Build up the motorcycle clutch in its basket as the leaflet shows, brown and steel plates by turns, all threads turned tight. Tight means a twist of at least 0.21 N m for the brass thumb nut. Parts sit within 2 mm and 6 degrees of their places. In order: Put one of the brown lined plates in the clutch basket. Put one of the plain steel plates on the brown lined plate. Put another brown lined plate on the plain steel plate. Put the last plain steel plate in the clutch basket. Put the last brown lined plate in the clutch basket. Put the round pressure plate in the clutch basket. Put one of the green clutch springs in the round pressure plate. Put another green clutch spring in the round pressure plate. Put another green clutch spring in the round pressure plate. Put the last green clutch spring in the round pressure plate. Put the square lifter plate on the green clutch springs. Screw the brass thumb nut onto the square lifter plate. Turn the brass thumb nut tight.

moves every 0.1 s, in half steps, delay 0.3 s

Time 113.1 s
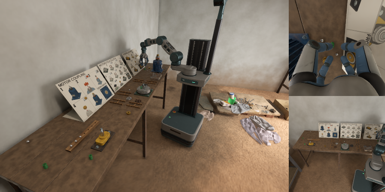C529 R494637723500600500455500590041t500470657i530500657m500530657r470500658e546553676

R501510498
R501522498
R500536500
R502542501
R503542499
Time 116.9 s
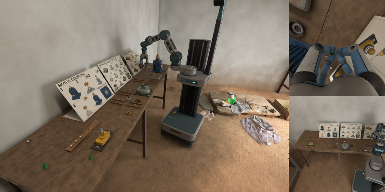C529 R496631687499600500416499554011t500482657i510500653m500512653r479500658e553536654

R503492394498462499500
R502492392498462499500
R503490390500462500500
R503492388500462500500
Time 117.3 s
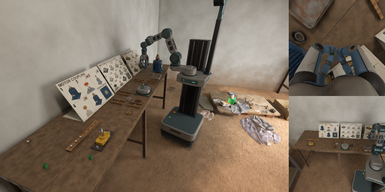C529 R496629665500600500404500528011t500482657i510500653m500512653r479500658e557532642

R503492388499462497500
R503492390499464497500t500507497i498500499r515501493e510494463
R501492389498464499500r515501493
R503492388498462499500r515501493
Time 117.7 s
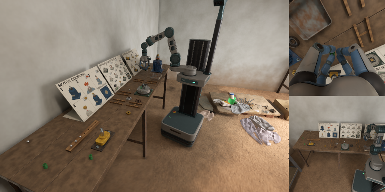C529 R497628642500600500400500500011t500482657i510500653m500512653r479500658e560529631

R502492387500462500500r515501493
R502494387500462500500r515501493
R503494390498462499500r515502493
R503492390498462499500r515502493
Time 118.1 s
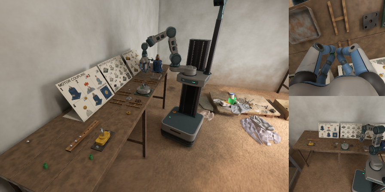C529 R497626618500600500404500473011t500482657i510500653m500512653r479500658e562528623

R502492392500462500500r515502493
R502494392500460500500r515502493
R501494393500460500500r515502493
R502492396497462501500r515502493
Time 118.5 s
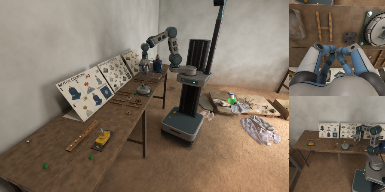C529 R498624595500600500415500447011t500482657i510500653m500512653r479500658e561529613

R502492396497462501500r515502493
R502494396500462500500r515502493
R501494398500462500500r515502493
R503494403500462500500r515502493
